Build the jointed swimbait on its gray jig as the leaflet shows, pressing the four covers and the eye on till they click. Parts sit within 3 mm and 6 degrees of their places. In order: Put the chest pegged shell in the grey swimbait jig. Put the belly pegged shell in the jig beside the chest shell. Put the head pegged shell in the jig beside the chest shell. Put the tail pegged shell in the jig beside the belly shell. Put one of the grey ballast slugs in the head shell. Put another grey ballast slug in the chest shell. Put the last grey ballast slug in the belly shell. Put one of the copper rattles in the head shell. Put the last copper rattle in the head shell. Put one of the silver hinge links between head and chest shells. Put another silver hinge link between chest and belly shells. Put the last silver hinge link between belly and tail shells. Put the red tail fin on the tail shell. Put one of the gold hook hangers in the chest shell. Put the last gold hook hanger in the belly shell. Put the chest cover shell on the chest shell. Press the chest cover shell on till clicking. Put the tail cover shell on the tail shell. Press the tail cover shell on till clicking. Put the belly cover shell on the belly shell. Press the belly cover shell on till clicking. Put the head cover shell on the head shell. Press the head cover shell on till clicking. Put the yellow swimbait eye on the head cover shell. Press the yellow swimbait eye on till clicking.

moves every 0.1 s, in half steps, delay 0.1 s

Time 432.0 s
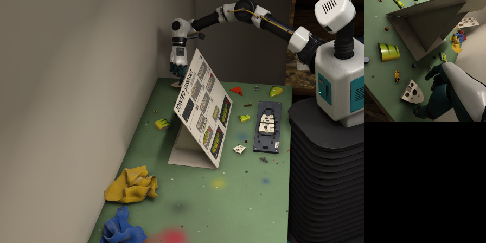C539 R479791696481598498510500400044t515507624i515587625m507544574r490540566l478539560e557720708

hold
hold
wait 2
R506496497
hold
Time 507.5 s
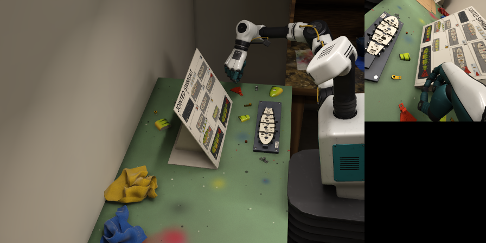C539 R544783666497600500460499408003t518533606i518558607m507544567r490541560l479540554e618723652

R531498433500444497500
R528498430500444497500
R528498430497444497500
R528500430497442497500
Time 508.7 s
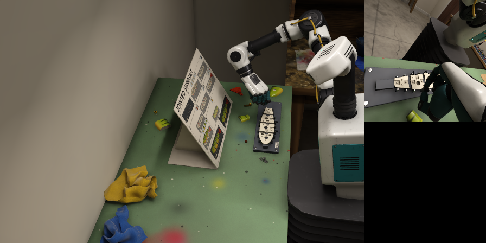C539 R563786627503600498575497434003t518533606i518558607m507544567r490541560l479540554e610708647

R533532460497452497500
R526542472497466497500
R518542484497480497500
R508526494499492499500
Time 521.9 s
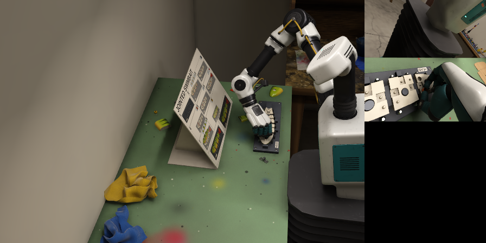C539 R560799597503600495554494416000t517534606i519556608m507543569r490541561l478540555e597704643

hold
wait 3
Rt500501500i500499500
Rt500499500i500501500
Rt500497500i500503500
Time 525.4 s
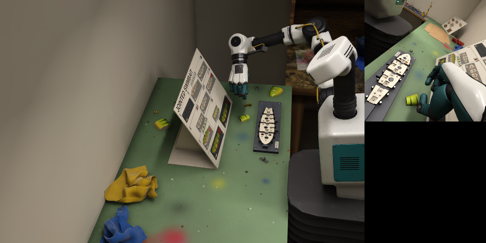C539 R547779640512597479467484407011t517529606i518565608m506543574r490540566l479539560e618722652

R489498592496556490500
R487502587497552492500
R482504582500552492500
R478508578501552493500
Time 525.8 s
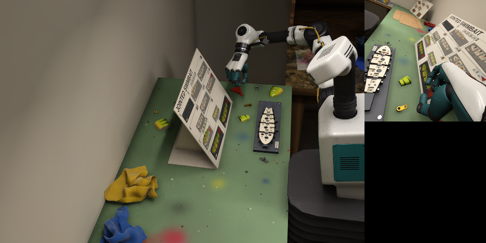C539 R544780660508595470433483428011t517529606i518565608m506543574r490540566l479539560e618725652

R472510570504554493500
R466512559504554493500
R457512542503552491500
R450514527498552490500
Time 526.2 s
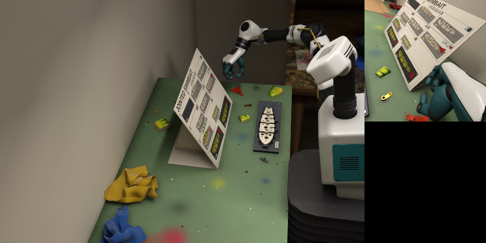C539 R537783674502595469409489459011t517529606i518565608m506543574r490540566l479539560e615725652

R449526510496548490500
R453542497493542493500
R466550492496530496500
R483550492499516499500
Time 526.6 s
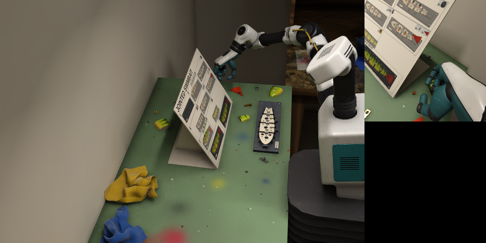C539 R527790677497593464401494491011t517529606i518565608m506543574r490540566l479539560e611725652

R496532493500506500500
hold
hold
hold
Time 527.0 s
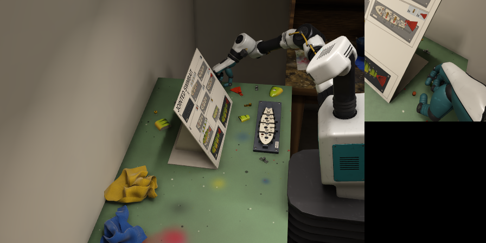C539 R525796677496593464400494496011t517529606i518565608m506543574r490540566l479539560e610725652

hold
hold
R504494493
hold
hold
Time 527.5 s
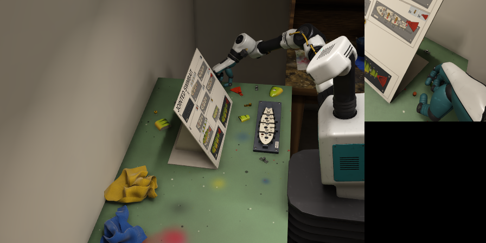C539 R525796676496593464400494496011t517529606i518565608m506543574r490540566l479539560e611725652

hold
R504508487
R504518479
R504528476
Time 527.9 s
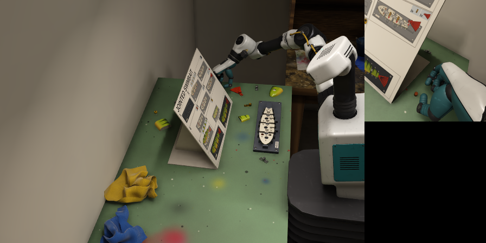C539 R525798674496593464400494496011t517529606i518565608m506543574r490540566l479539560e611726652

R504530479
R504530484
R504524490
R503518494
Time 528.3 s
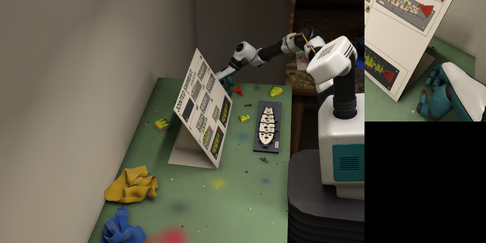C539 R525805672496593464400494495011t517529606i518565608m506543574r490540566l479539560e611728652

R501510496
hold
hold
hold
Rt499504501i500495500
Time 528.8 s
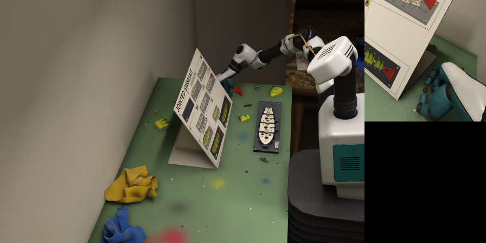C539 R525806672496593464400494496010t518529605i518565608m506543574r490540566l479539560e610728652

hold
Ri500495500
Ri501494500
Rt500502501i501494500
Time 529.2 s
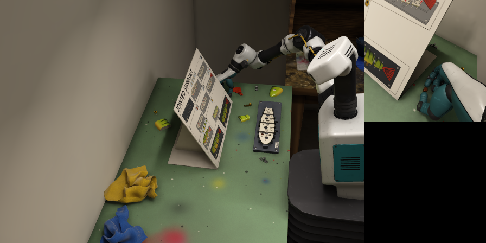C539 R525806672496593464400495496005t518532606i518560608m506543574r490540566l479539560e610728652

Rt500502501i501494500
Rt499497500i500494499
Rt499500500i500498499
Rt499501500i500498498m500500498r500500498l500500498
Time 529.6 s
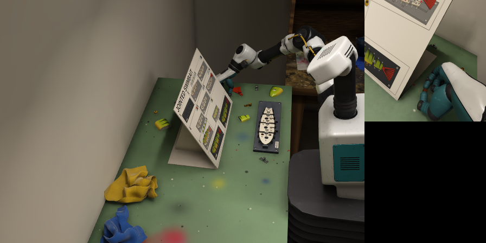C539 R525806672496593464400494496002t518532605i519554608m506543574r490540566l479539560e609728652

R504500496m500500497r500500497
Rt499502500m500500497l501500497
R503492497m500500497r500500497
R503484497i500497499m500500497r500501498l501501498
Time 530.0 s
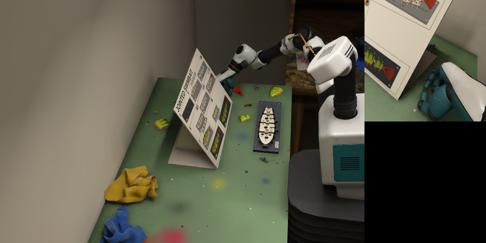C539 R525806672497593465400495495000t518534606i519555608m506543571r490540563l479539557e610728652

R503470497r500501498
R504458496
R503450494
R503452494
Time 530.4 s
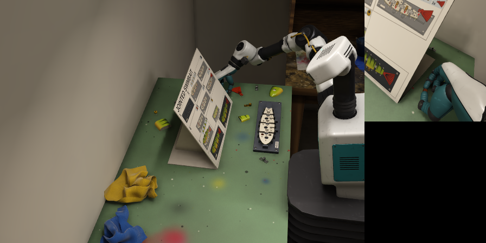C539 R525799672496593465400494496000t518534606i519555608m506543569r490541561l479540556e613727652

R503470497
R503486497
R503494497
hold
hold
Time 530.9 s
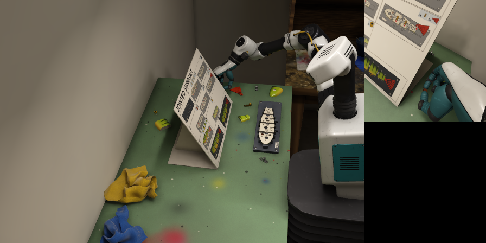C539 R525796672496593464400494496000t518534606i519555608m506543569r490541561l479540556e614727652

hold
R503480497
R506462500501500499500
R519450515506496500500
R536450532508488500500
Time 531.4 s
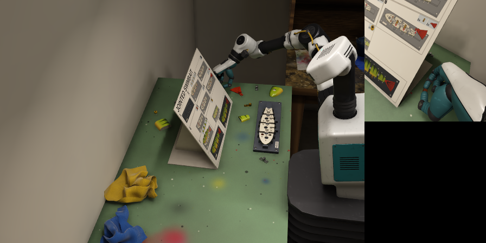C539 R526791672497594465400495495000t518534606i519555608m506543569r490541561l479540556e616726652

R558458541508476497500
R570468531510466496500
R563474491506456494500
R550478448497450494500
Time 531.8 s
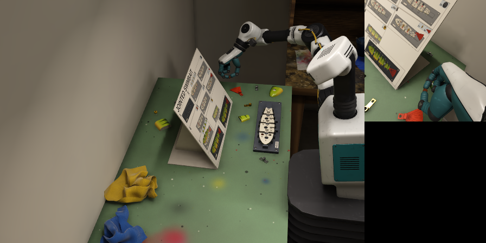C539 R538784680504596472403497476000t518534606i519555608m506543569r490541561l479540556e618726652

R536480416493446496500
R527482402491446495500
R523484400491450495500
R522486405493454496500
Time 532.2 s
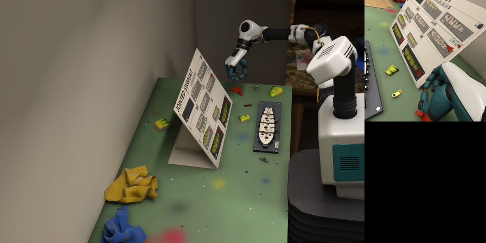C539 R545781664518594472418499443000t518534606i519555608m506543569r490541561l479540556e619724652

R525490402493452496500
R527494402494452497500t501501500m500501499l500500499
R529500397496450496500
R529506395497450497500
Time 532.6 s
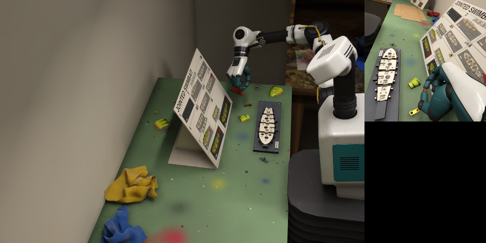C539 R550780644530593477443498418001t518534606i519555608m506544568r490541561l479540555e619722652

R529512395497450500500
R529514395496450502500
R529512397497450503500
R529512397497450503500
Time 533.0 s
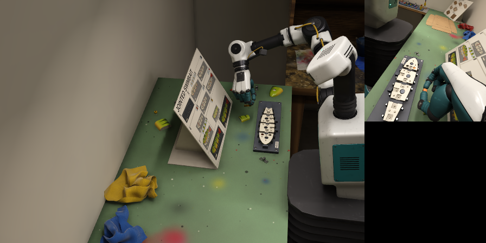C539 R556783623537592488476497403001t519534607i519555609m506544568r490541561l479540555e613714650

R533510399499450504500
R537512406499452504500
R540522417496456504500
R541536428496460502500
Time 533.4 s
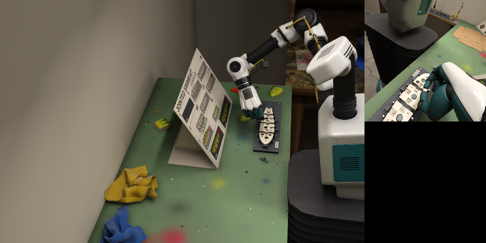C539 R563786604537593501512496401001t519534607i519555609m506544568r490541561l479540555e602703644

R529546453497474500500
R518546476499486501500
R508528491
hold
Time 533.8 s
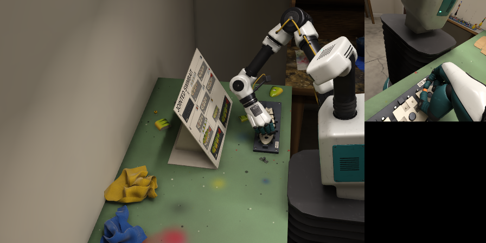C539 R568796595536593506529494405001t519534607i519555609m506544568r490541561l479540555e592702640

hold
hold
R500498497t499502498i500498499
hold
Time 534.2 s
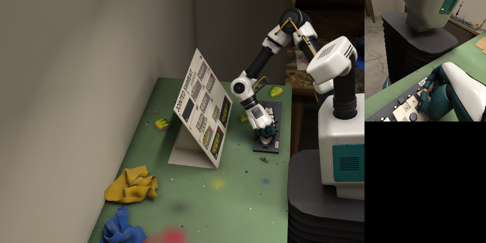C539 R568796595536593505529494405001t519534606i519555609m506544568r490541561l479540555e592702641

R500500500
R500502500
R500506500
R500508500499500501500
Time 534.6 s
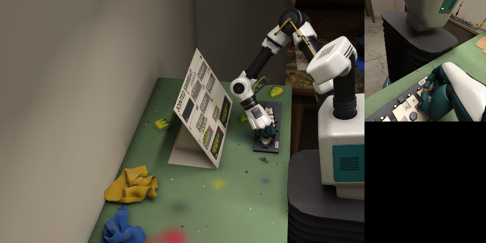C539 R568797596536593505529494404000t518535606i518555609m506544568r490541561l479540555e592703641

R500506500
R501504499
R501504499
R500504497
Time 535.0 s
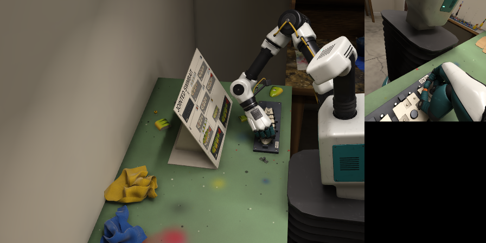C539 R568799596535593505529494405000t518535606i518555609m506544568r490541561l479540555e591704641

R500502497
R501498499
hold
hold
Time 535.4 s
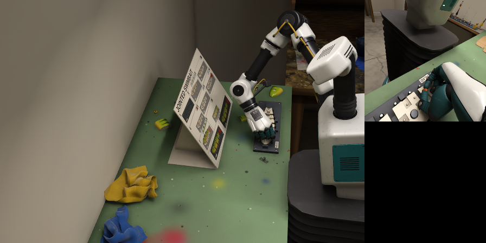C539 R568799596535593505529494405000t518535605i519555609m506544568r490541561l479540555e591704641

hold
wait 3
Rt500501500i500499499
Rt500499500i500501500
Rt500497500i500502500
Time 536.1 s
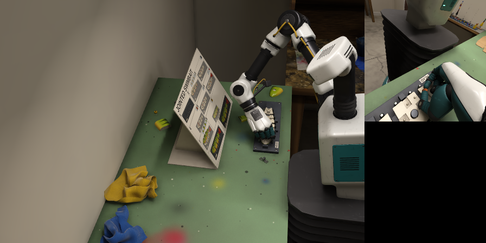C539 R568799596535593505529494405000t518535605i518556609m506544568r490541561l479540555e591704641

Rt500495501i499504500
Rt500494501i499508500m500500502r500500502l500500501
R501496496t500494501i499508499l500499502
Rt499495501i499505499m500500502l501498503
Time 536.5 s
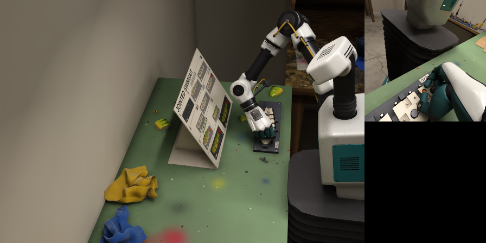C539 R568799596535593505529494405008t518530606i518562608m506544569r490541562l478540555e591704641

Ri500500499m500500502r500500502l501499503
R501494499m500499504r500500502l500500502
R501488499r500500502
R500478497t500502500i500499500m500500502r500500502l500500501
